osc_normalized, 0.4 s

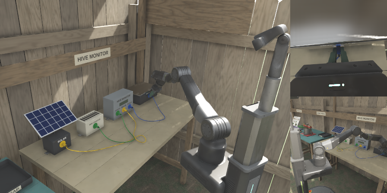R 884 -114 54, 45 22 -86, 43 -90 0, 12. Base. Camera -656 884 841, 78 -48 -40, -50 -86 4

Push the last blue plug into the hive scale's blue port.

[-0.004, -0.001, 0.005, 0.000, 0.000, 0.000, 0.31, -0.001, 0.000, -0.001]
